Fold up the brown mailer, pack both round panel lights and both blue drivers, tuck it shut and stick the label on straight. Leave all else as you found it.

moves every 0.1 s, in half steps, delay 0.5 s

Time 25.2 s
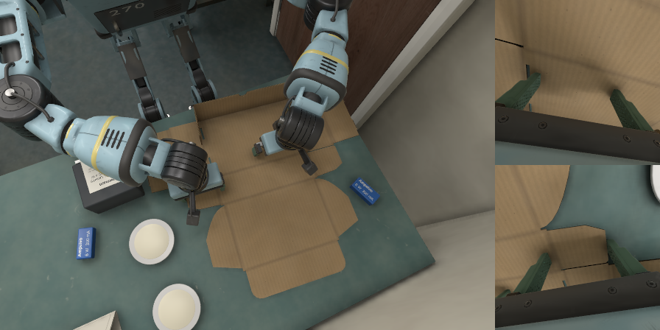C570 R483682295505600502405505469088e407625318 L529681328491597523406500465109e552624390

R526454509507498478500
R535452512507498478500
R532458512507500481487
R493474498505500485500
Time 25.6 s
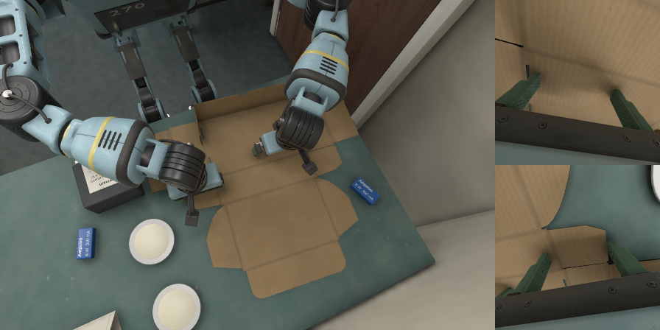C570 R483680295509600503405509469088e405624317 L529681328491597523407500465109e552624390

R451496485505498490480
R440532478502500496500
R457562482e451524493
R486562491501500501500
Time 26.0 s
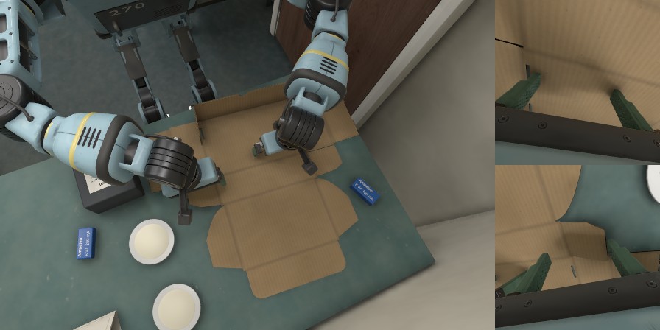C570 R485670296520598506407521469088e402621316 L529681328491597523407500465109e552624390

R510544499
R528526507
R538508509502500496500
R534486507505500485500
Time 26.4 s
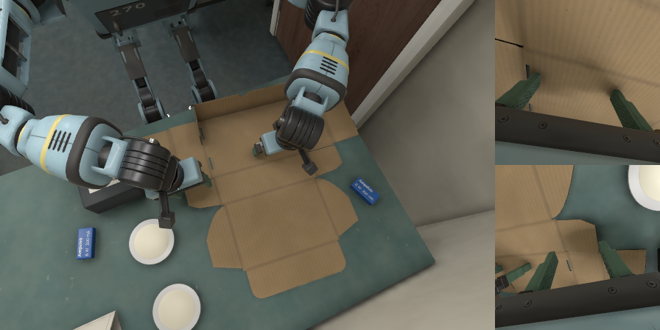C570 R476674293524597508408525469065e390625314 L529681328491597523407500465109e552624390

R522466504508500476500
R520454504509500474500
R522452504509500474500
R532450506508500476500
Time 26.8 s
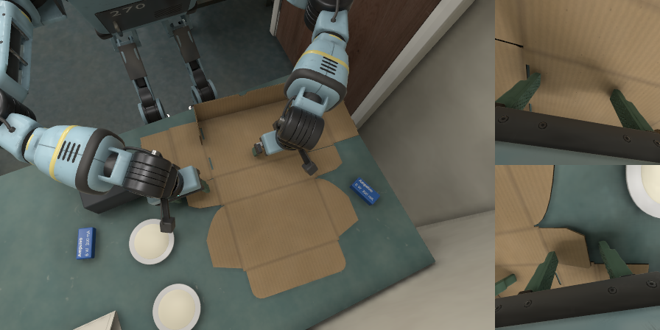C570 R479680294524597508408525469065e393627315 L529681328491597523406500465109e552624390

R542448508508500476500
R555458513509500474500
R560474516510500472500
R561500517508500479500
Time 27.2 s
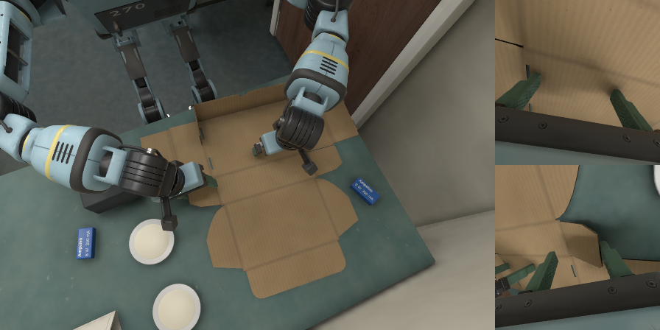C570 R484671296542590514415544471066e389628314 L529681328491597523406500465109e552624390

R557526516505500488485
R549546513502500493500
R541556509502500496470
R531562507
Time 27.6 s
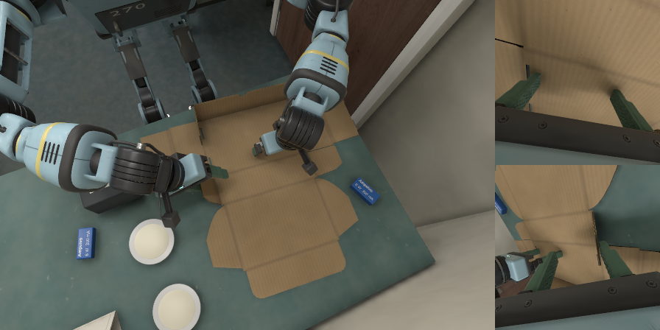C570 R495661300559579520426562475066e391630315 L529681328491597523406500465109e552624390

R522560504
R513540499
R506516497
hold
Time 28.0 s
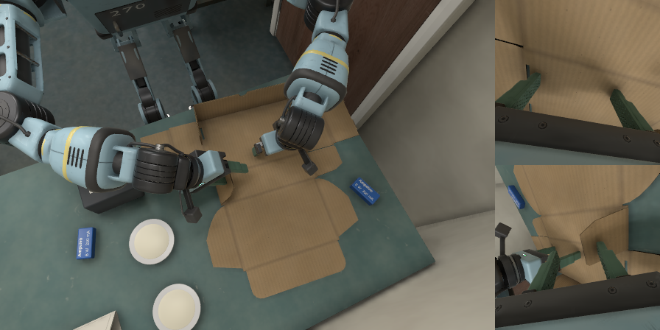C570 R506669303564574522430567476037e398636316 L529681328491597523406500465109e552624390

R499504499500500503500
R480476505497500508500
R457444515496500517495e470446484
R438432526493500525500e461428484
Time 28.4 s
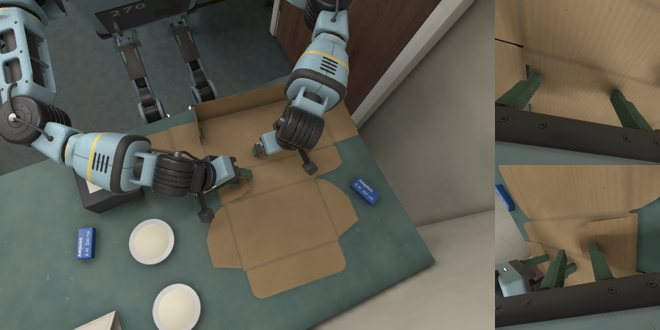C570 R508676304564574522430567476035e401640318 L529681328491597523406500465109e552624390

R434442535491500529500e468430488
R459470523493500519500
R487492506498500507500
hold
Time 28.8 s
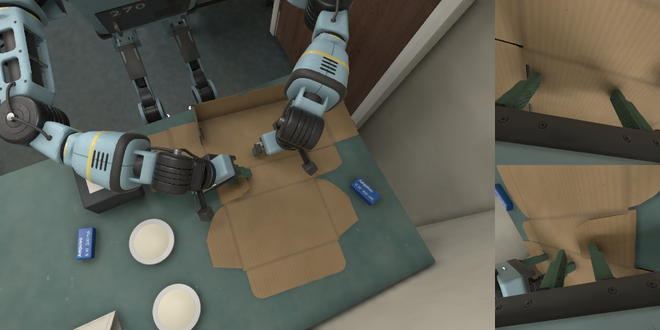C570 R504670306559578520426562475030e397634316 L529681328491597523406500465109e552624390

hold
hold
hold
hold
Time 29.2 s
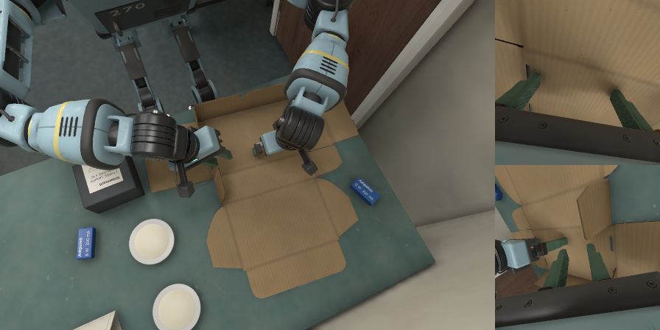C570 R494662311548587515418550472030e392625314 L529681328491597523406500465109e552624390

R503504497
hold
hold
hold
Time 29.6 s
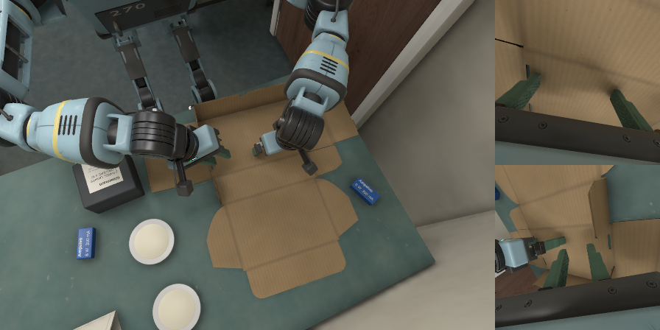C570 R494662311548586516418550472030e392625314 L529681328491597523406500465109e552624390

R504504507500500508500 L497496503501504501500
R506504519498500515513 L494462505499504501500
R506502524495500518500 L496434520491494502500
R503502527493500517517 L497428538484482506484
R503504527493500517500 L497434548480476507500
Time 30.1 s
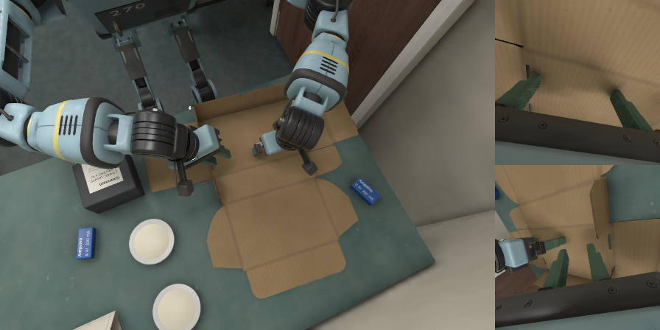C570 R494662312547587516418550472030e392625314 L529681328491597523406500465109e552624390

R506504524493500517525 L499442550477472507460
R504504523495500518500 L500444551475470509466e552478588
R503504524495500518500 L500448554480468510500
R512508522489500515500 L499466562491462516500
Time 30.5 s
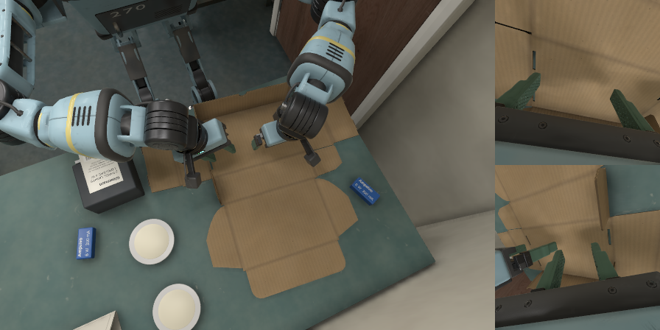C570 R496663317535593512412537471055e398621316 L528668333486598514410494458095e559619396

R520516520485500513508 L498490569502456523470
R524518518484502512500 L500502572510452526500
R523518517484502512508 L500506572514454525462
R523520517484502512500 L499508574519456524500
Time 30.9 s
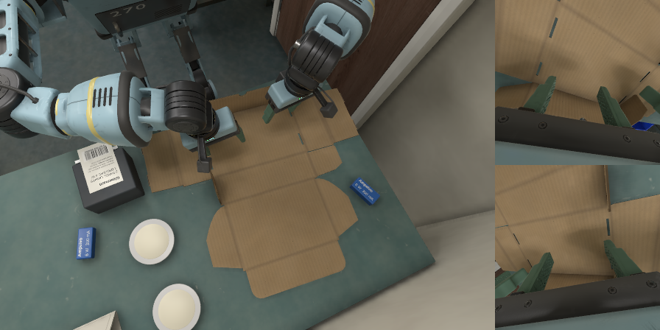C570 R497663322523597507408524469080e406617318 L528656345479598494423480439060e570615416

R520522517484502512508 L499512574526456523483
R518526514485500511500 L502520571530458521500e506506567
R516528512488500508505 L508528566532460517500
R511534506493502504500 L523540555533460513500
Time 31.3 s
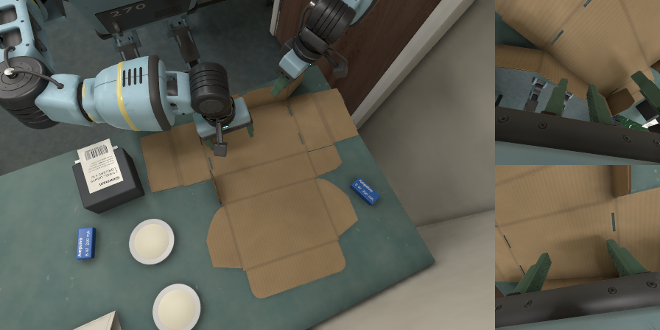C570 R501667326515599496406513468096e416614322 L528656359466594491450473418017e576618434

R505536503497500503500 L532554544533460510500
R500530500 L532552530527468506500
R500524500 L533540519518476502500
R500524500 L551522508506480497500
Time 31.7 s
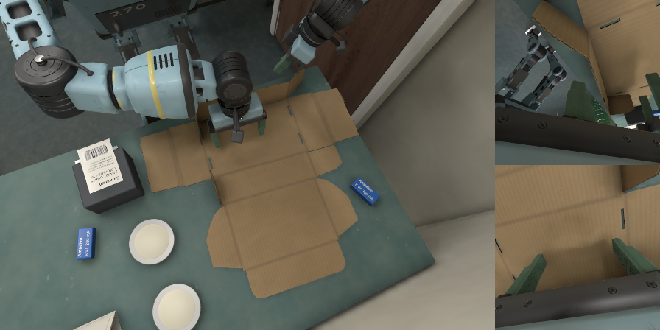C570 R505672329507599485405502468109e425614327 L529660375454589496483487402000e578621450

R500528500 L571510498493480493526
R500528500 L567504470488476492500
R500528500 L547504442489474494540
R500530500 L507502430495480497540
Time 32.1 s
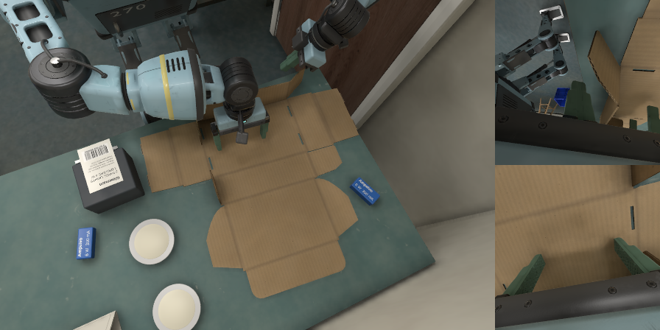C570 R506680329506599484405500468109e426618328 L537671382449586501510507401000e578624457

L470502428501488499540e505494434
R499530501501500499500 L444500435503494500540e504492435
L435500448500498500460
L441500470500500500460
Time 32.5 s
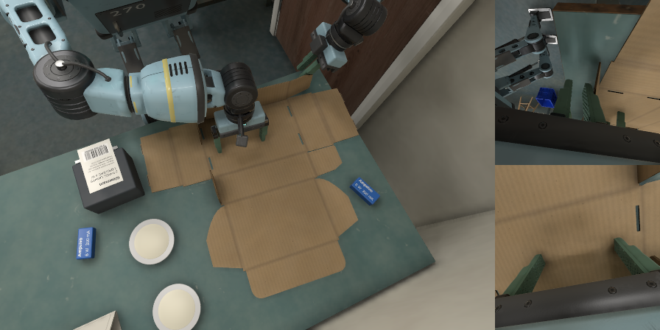C570 R506682329505598483405500468109e427619328 L549672376454588487526500403032e577624460

L450500486500500500460
L458502492499500501460
L464502490499500501460
L471502489501500501470
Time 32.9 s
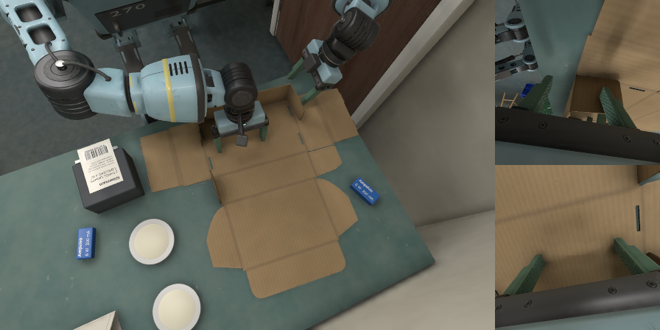C570 R506682329505598483405499468109e427619328 L539672363455588485532500405085e578623447

L475500487501502501479
L486500491
R501530501 L490500495499500501540
L497500497499500501540
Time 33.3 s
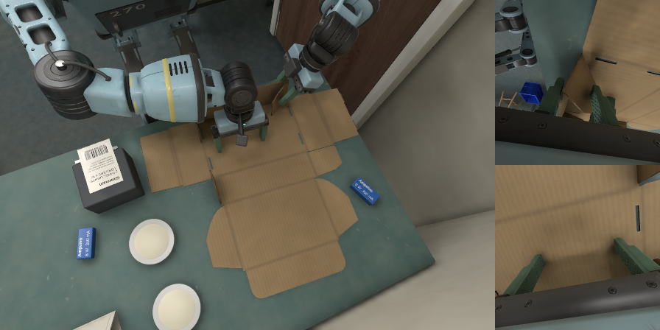C570 R506682329505598483405499468109e427619328 L528672360456588485532500405020e578624442

L515502502499502501540
L542502511501502501540
L557500516501500501540
L570492521500500500535e502492541
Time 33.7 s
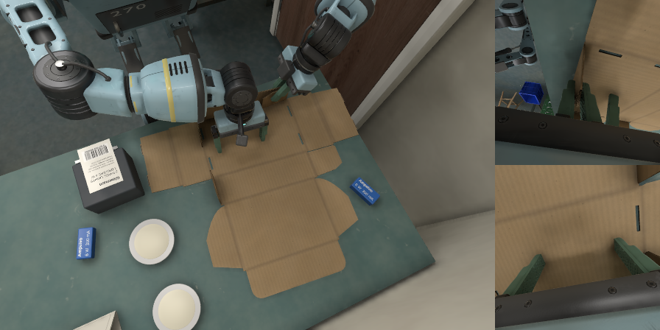C570 R506682329505598483405499468109e427619328 L526672359456588485532500405015e577624440

L581484519499504499500
L577480493490524492500
L567482464482548483497
L559482449480558480500
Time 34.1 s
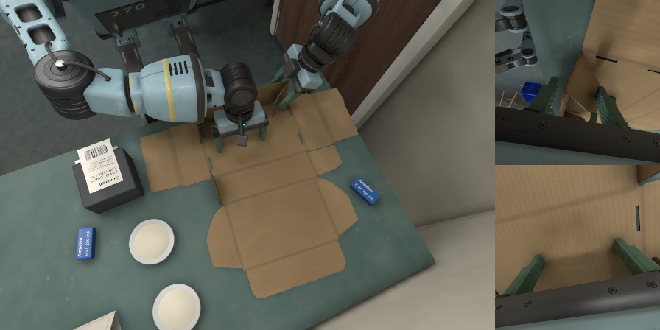C570 R506682329505598483405499468109e427619328 L535671362455588485531500405079e578624444

L558484448480560480494
L550490445480560480500e491488436
L542498439483562481500e487486431
L529506434487562479500
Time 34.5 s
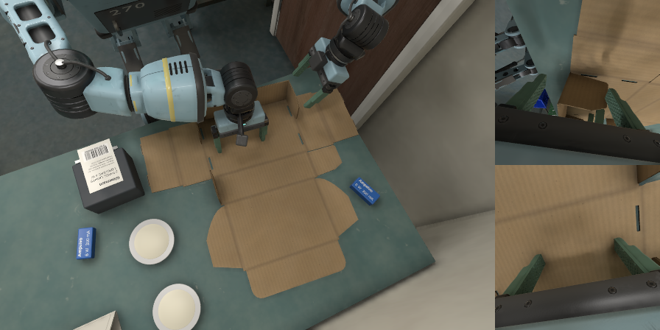C570 R506682329505598483405499468109e427619328 L551666359459590487507489401090e578623445

L521512430490562477500
L517512426490562477500
L515518424491562478497
L517520426491562478497
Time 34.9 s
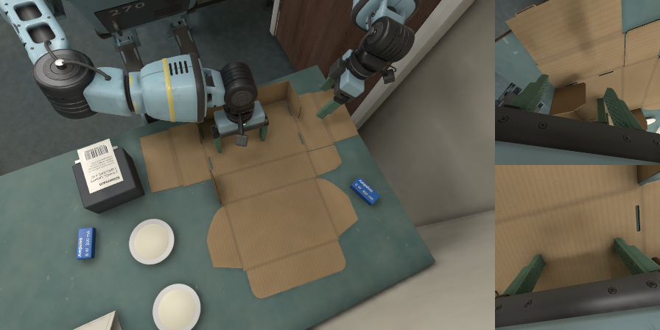C570 R506682329505598483405499468109e427619328 L560665347467594492460478411087e576620431

L517526429491560478500
L513550443492546483500
L509574462495530488500
L505570482497514494500
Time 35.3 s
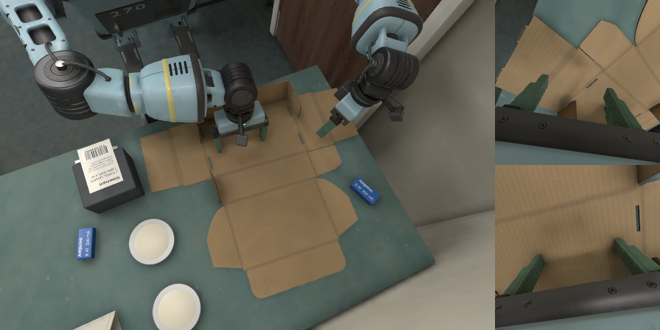C570 R506682329505598483405499468109e427619328 L563667332481598498421483441084e569620412

L502548493
L501526499
L501516499500500500500
hold
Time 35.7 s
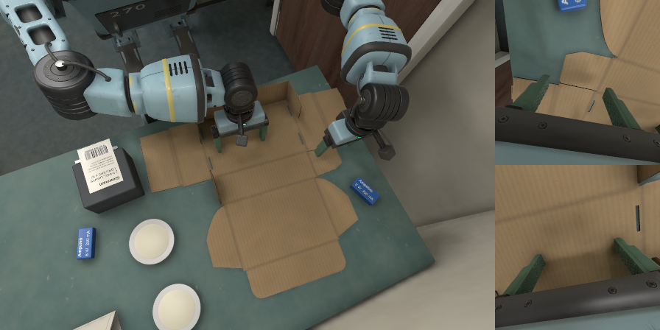C570 R506682329505598483405499468109e427619328 L566676322490600498406490467084e562623400

L501516499
L499514499
R500532500 L483512493500500503500
R500534500 L468508491
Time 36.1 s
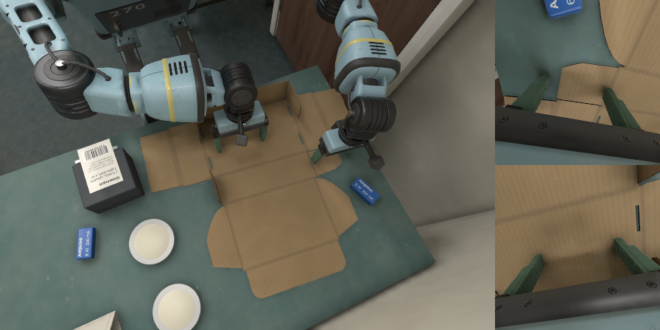C570 R506682329505598483405499468109e427619328 L565681321493600497405492468084e561625399

R501536501 L461508489
L474506491
L482506492
L482504492
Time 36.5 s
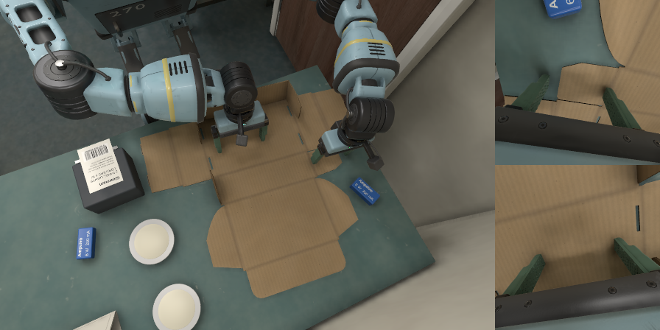C570 R506682329505598483405499468109e427619328 L565681321494600498405494468085e561625399

L483500493500500508500
L483494493498500510500
L482486492496500514500
L482476492495500515500
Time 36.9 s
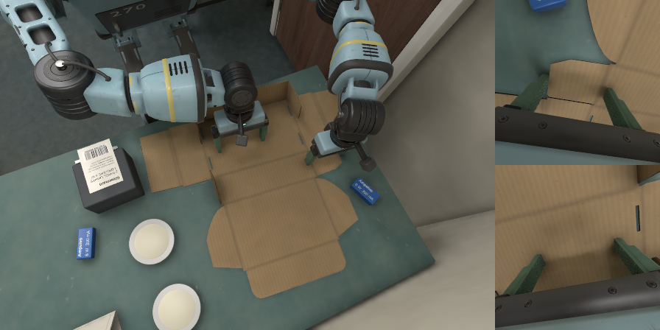C570 R506682329505598483405499468109e427619328 L562681321495600498405494468086e561625399

L478464490495500518500e501484501
L474456489495500521500
L467454487493500522500
L471462489495500521489
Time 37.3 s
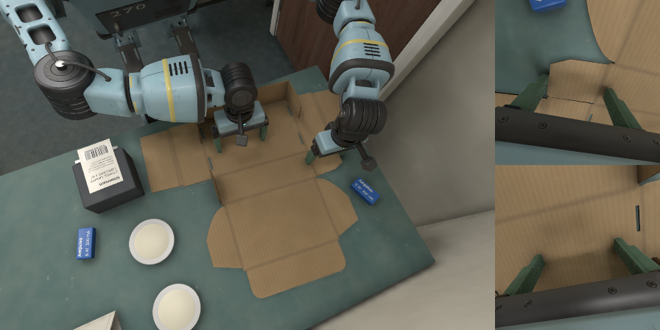C570 R506682329505598483405499468109e427619328 L561680321492600497406491468086e561625399

L508476500
L550498514500500508483
L566534519
L547562514
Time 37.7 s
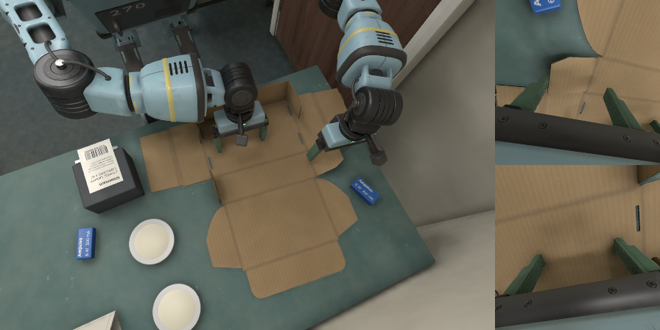C570 R506682329505598483405499468109e427619328 L559669320480598493407479469085e561621400

L517562504500500500500
L496544496
L477524489
L465508485498500504500
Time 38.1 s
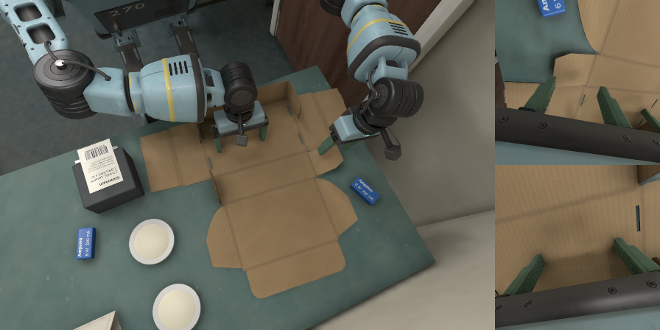C570 R506682329505598483405499468109e427619328 L567671323476597492408475469065e562622401

L470486487495500515500
L481466490493500525500
L484456491491500526500
L479452489493500525500
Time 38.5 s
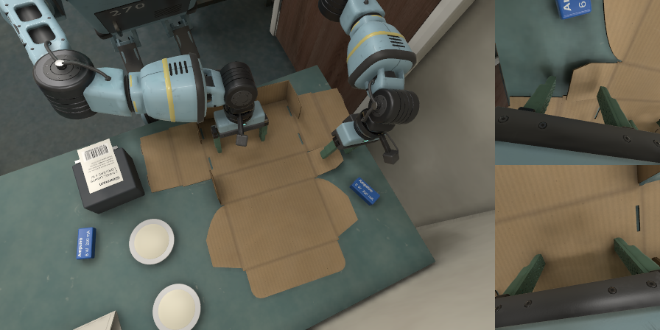C570 R506682329505598483405499468109e427619328 L566679322476597492408475469065e563627402

L472450487493500525500
L463450482491500526500
L452460479491500526500
L442474477490500528500
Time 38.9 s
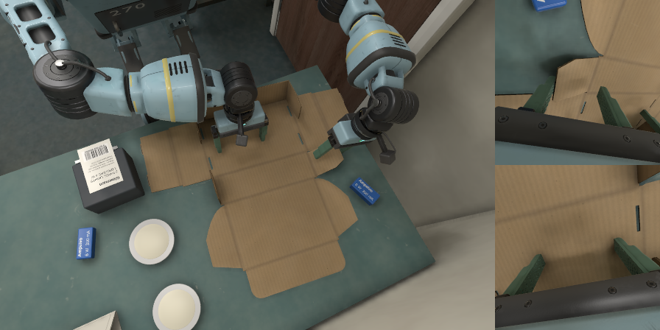C570 R506682329505598483405499468109e427619328 L561672321462592487413460471065e563627402

L442502477493500522500
L447528480496500514485e497520497
L454546482498500507500
L465554485500500503472
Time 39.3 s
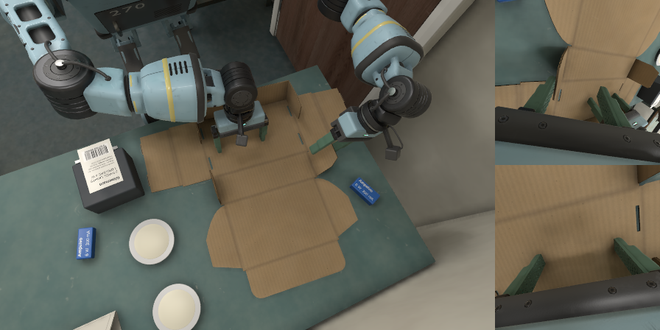C570 R506682329505598483405499468109e427619328 L552661318445582482422442474065e562626401

L472562487
L479560489
L492540494
L500516497
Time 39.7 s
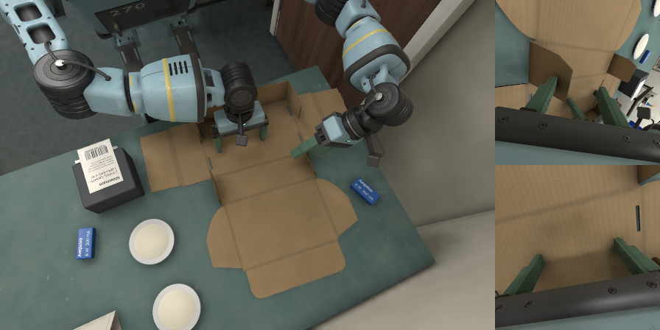C570 R506682329505598483405499468109e427619328 L539666313437574479430433476043e562631401

hold
L504504499
L520470504
L541434509501500499510
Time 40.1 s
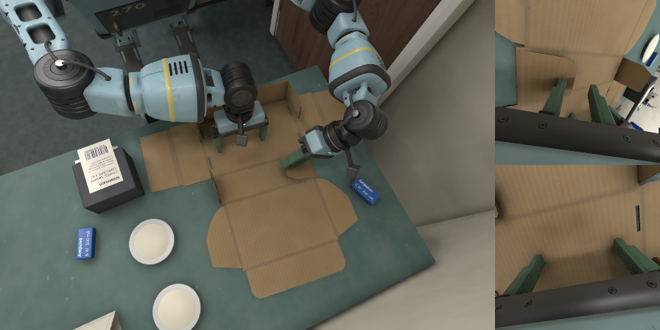C570 R506682329505598483405499468109e427619328 L535675312436574479430433476034e560636400

L559436509505500485500
L565464506510500469515
L562492503514500458500
L555510499514500453497
L539522492507498448500
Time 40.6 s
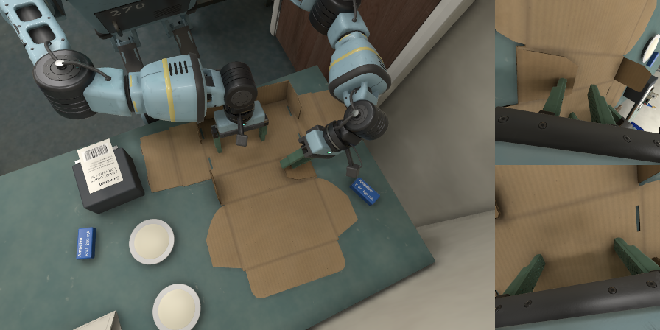C570 R506682329505598483405499468109e427619328 L538670313437574479429433476035e561632401

L520528490501496448481
L512530489499496448500e503480506
L506528489498498450500e496476496
L503518492497498470500e497486497
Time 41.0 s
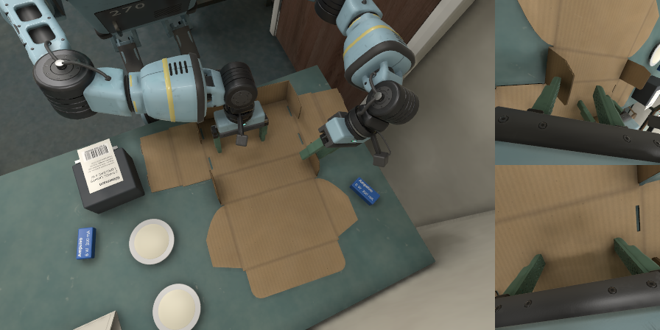C570 R506682329505598483405499468109e427619328 L552664315461591486413459471049e559623397

L502508493e500500500
L503506497500500500500
hold
hold
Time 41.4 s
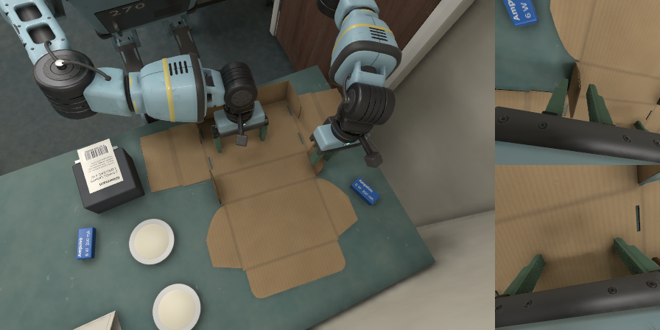C570 R506682329505598483405499468109e427619328 L555669313500599486405496469030e559618398

hold
L503506497
L504508496
hold
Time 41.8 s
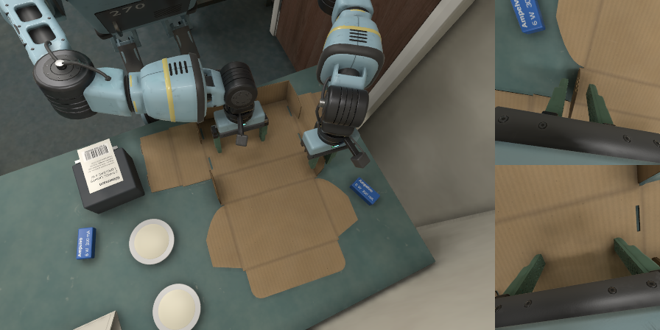C570 R506682329505598483405499468109e427619328 L555670312505599485405500468030e559618397

hold
L503504497501500499496
hold
L503502497500500500496
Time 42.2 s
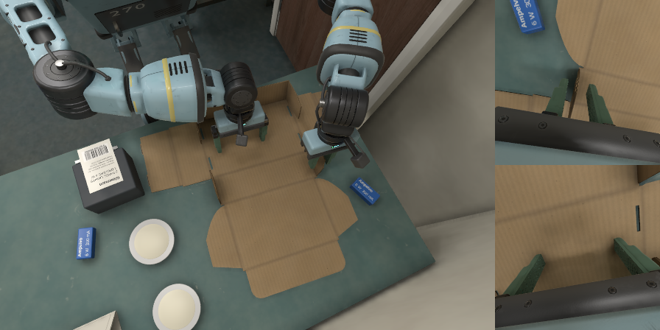C570 R506682329505598483405499468109e427619328 L555670312505599485405500468030e559618397

L503502497501500501496
L503504497501500501496
L503504497500500500496
L503504497500500500496
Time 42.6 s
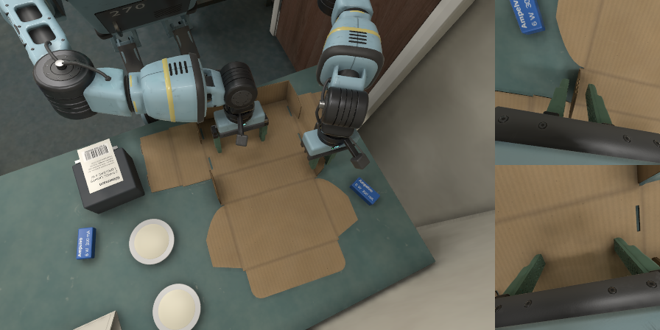C570 R506682329505598483405499468109e427619328 L555670312505599485405500468024e559618397

L503504497500500500496
L503504497500500500496
L503504497500500500496
L501502499501500501497
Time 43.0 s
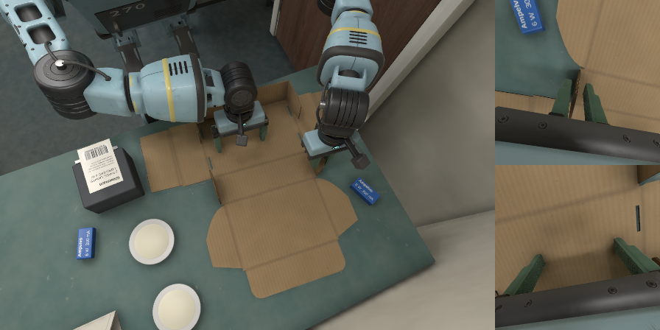C570 R506682329505598483405499468109e427619328 L555670312505599485405500468018e559618397

L501502499501500501497
L502504496
L502504496500500500497
hold
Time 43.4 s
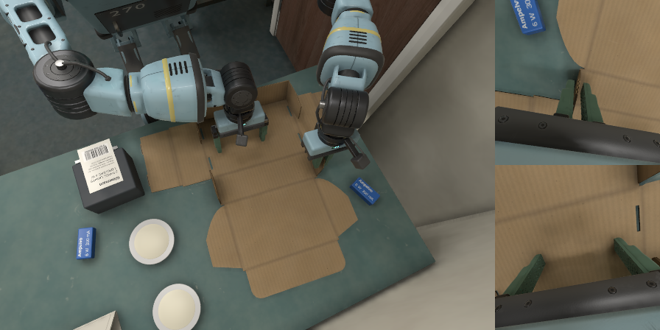C570 R506682329505598483405499468109e427619328 L555670312505599485405500468008e559618397

hold
hold
L501496510
L496486525499500499505
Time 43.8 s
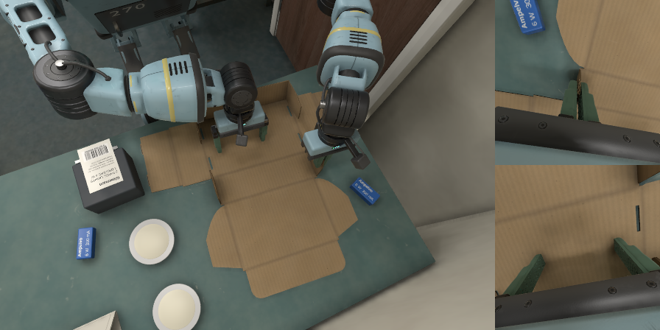C570 R506682329505598483405499468109e427619328 L555670312504599485405500469002e559618397

L489480539500500500500
L483480547501500501505
L480488547501502501500
L480494547
L479504548503502503500
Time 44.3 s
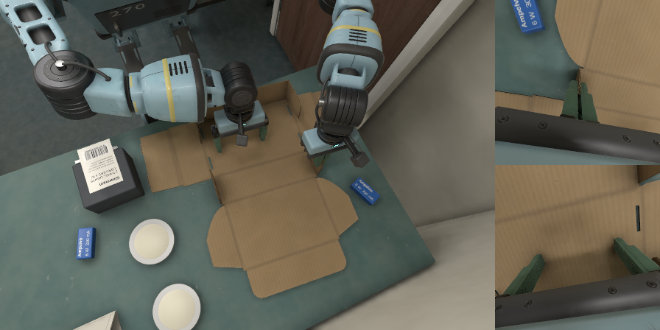C570 R506682330505598483406500467109e427619328 L554669315506598482405500468003e561618400

L480512550503502503500
L479522548503504503500
L480530547503504503500
L482538543504502502500e513506529
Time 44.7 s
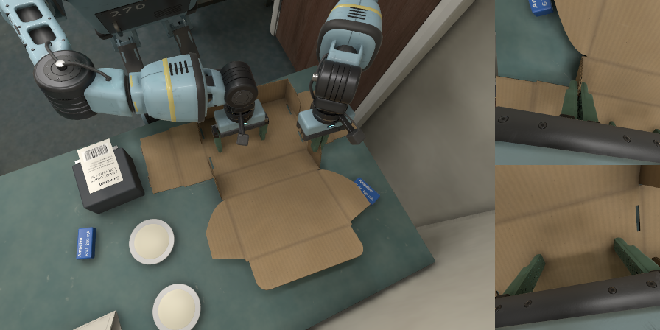C570 R506682330505598483406499466109e427619328 L552666323507598480406500467003e567616409

L482544537504502502500
L486552532
L487558528503504503500
L491552516
